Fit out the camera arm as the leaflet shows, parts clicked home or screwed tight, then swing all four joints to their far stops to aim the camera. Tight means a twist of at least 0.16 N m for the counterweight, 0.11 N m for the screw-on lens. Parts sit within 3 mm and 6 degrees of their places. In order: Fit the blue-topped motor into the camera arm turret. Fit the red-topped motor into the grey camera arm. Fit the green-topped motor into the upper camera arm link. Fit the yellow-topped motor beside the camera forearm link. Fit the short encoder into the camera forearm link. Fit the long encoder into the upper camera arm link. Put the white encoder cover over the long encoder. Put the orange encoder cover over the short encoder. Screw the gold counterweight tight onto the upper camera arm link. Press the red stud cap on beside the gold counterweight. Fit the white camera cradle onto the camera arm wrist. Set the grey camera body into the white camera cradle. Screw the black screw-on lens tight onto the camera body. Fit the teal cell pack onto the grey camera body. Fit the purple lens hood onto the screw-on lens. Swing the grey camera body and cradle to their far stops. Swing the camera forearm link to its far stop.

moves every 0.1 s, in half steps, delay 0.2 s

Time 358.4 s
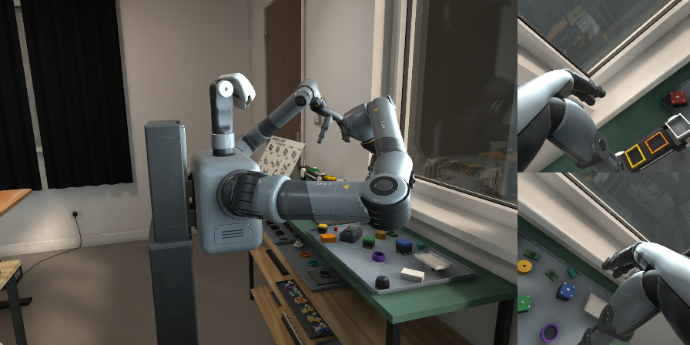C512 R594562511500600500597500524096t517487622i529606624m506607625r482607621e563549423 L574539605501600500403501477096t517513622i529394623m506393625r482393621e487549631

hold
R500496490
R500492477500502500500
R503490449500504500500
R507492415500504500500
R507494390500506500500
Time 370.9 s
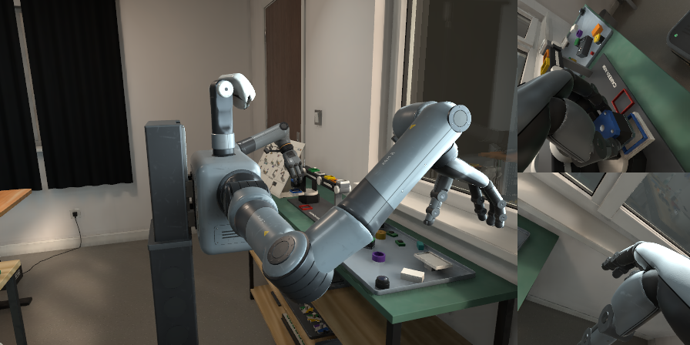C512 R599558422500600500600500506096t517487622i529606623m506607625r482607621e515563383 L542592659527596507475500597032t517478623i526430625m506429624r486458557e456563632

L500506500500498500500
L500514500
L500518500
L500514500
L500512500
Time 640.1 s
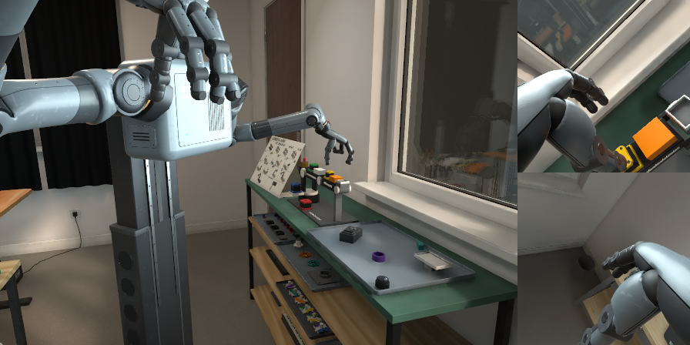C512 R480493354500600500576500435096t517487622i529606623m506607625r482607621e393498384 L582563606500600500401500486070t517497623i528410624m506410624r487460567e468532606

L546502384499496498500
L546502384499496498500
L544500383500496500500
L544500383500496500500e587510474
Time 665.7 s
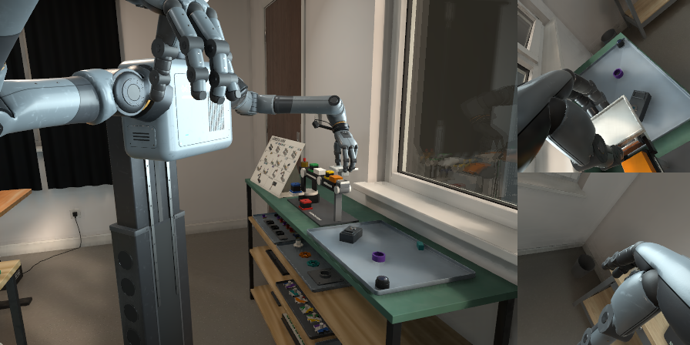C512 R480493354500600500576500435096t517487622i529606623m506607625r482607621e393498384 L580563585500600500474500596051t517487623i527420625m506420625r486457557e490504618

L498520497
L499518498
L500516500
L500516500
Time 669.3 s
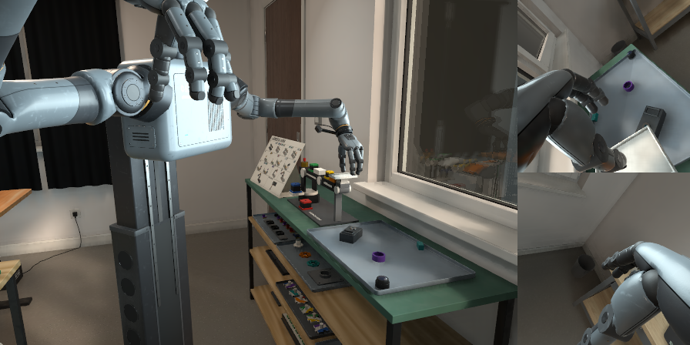C512 R480493354500600500576500435096t517487622i529606623m506607625r482607621e393498384 L583563575503599490473510596068t517495624i528410625m506410624r487459566e492507617

L501502502
hold
hold
hold
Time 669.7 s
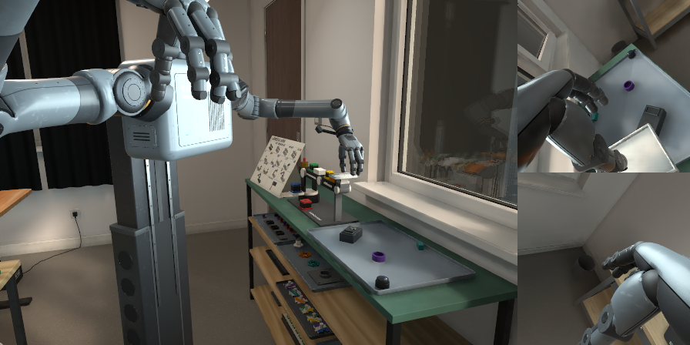C512 R480493354500600500576500435096t517487622i529606623m506607625r482607621e393498384 L584564575503599490473510596070t517497624i528410625m506410624r487459566e492507616

hold
L500478500t500497500i500503500m500503500
L496458498500498500500t500493500i500504500m500504500
L483466488503492500500t499500500i500502500m500502500
L466488476507486502500t500497500i500503500m500502500
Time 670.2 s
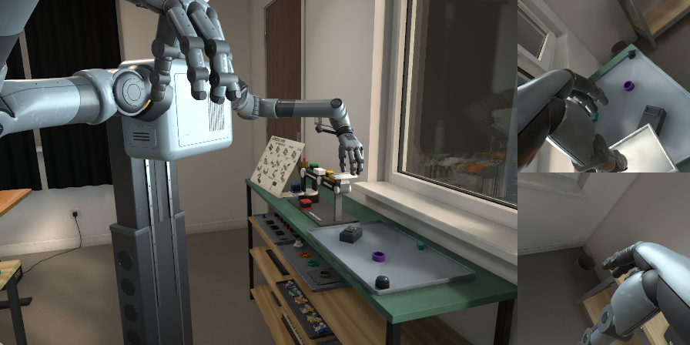C512 R480493354500600500576500435096t517487622i529606623m506607625r482607621e393498384 L584562575503599490473511596069t517496624i527410625m506410624r487459566e492507617

L444516462512474506500t500501499i500501500m500499500e443506505
L430538451516464508500i500500501e426534497
L437550443517456509500t500501500i500499500e438546490
L458556444519452511500e473530491
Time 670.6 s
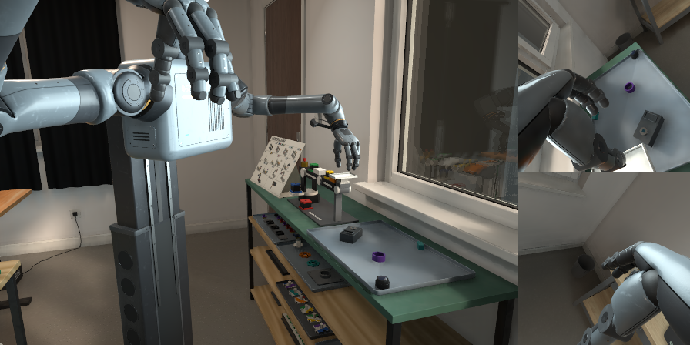C512 R480493354500600500576500435096t517487622i529606623m506607625r482607621e393498384 L577560571502600496462505592062t517493624i527414625m506413624r487459566e484506618

L494556454517454512500
L527560466514458512500
R503500500 L547580470510468510500m500501500
R503500500 L550598470507476509500
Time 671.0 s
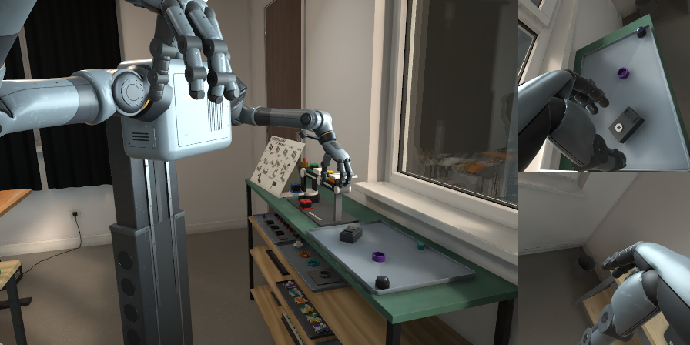C512 R480493354500600500576500435096t517487622i529606623m506607625r482607621e393498384 L567571560492599508434489574064t517494624i527413625m506412624r487459566e478512617

L546604471505484506500
L538600470503492500500
L523582474
L512556480
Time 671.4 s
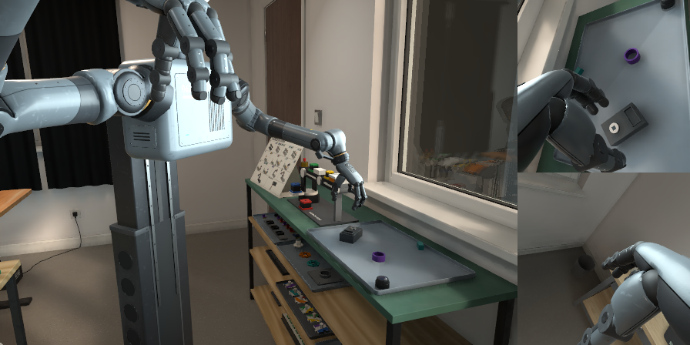C512 R481493354500600500576500435096t517487622i529606623m506607625r482607621e393498384 L577590554483598512422479559064t517494624i527413625m506413624r487459566e494519612

L505528491
hold
L498502501500498500500
hold
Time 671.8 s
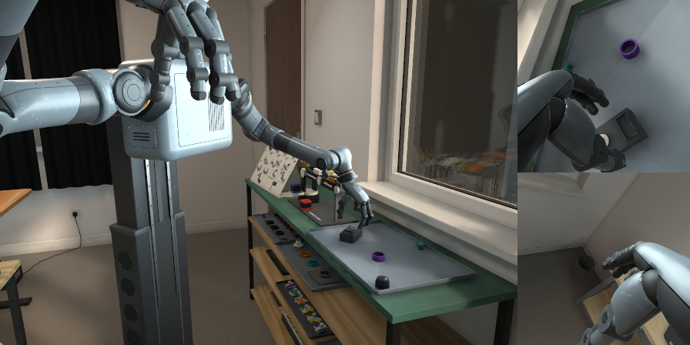C512 R480493354500600500576500435096t517487622i529606623m506607625r482607621e393498384 L581603549483598513422479558064t517494624i527413625m506413624r487459566e498527607

hold
hold
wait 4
L498520504
L497542505
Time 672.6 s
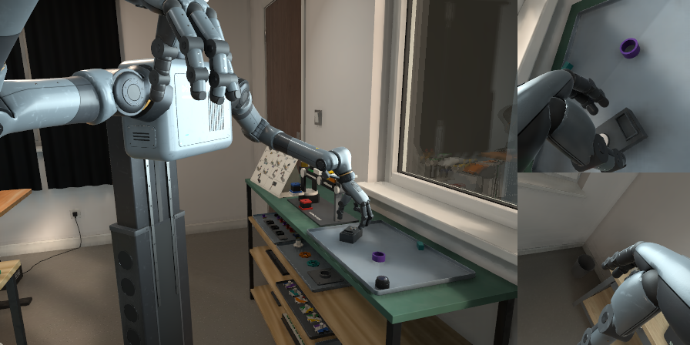C512 R480493354500600500576500435096t517487622i529606623m506607625r482607621e393498384 L580603549483598512421479558064t517494624i527413625m506413624r487459566e498528607

L498550504
L501544502
L500526500
L500508500
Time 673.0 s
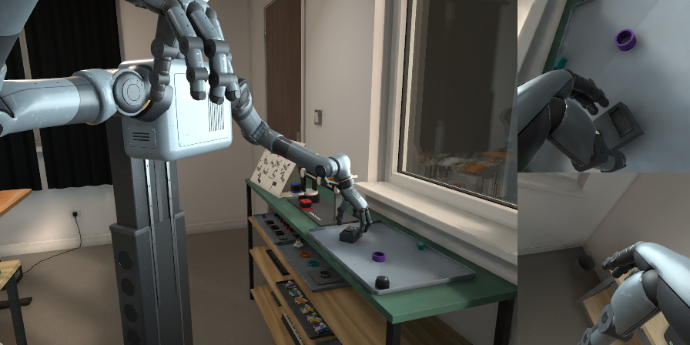C512 R480493354500600500576500435096t517487622i529606623m506607625r482607621e393498384 L580610550483598512421479558064t517494624i527413625m506413624r487459566e498531605

hold
hold
L500502500t500496500i499506500m500506500
L499504498t500490500i499511500m500511500
